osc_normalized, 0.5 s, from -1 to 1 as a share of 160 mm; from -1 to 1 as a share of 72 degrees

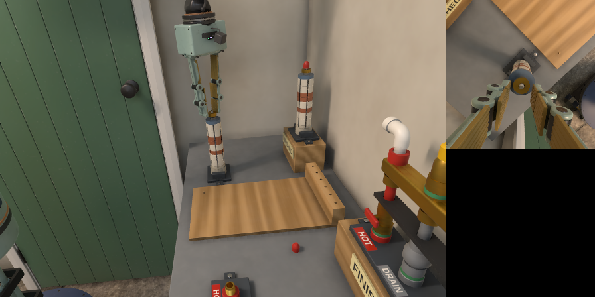R 709 264 245, 0 0 -100, -80 -60 0, 36. Base. Camera 737 -580 534, 0 89 -46, 100 -5 -9

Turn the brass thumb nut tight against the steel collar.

[-0.022, -0.043, 0.003, 0.003, -0.004, 0.598, 0.59, 0.000, 0.000, 0.000]
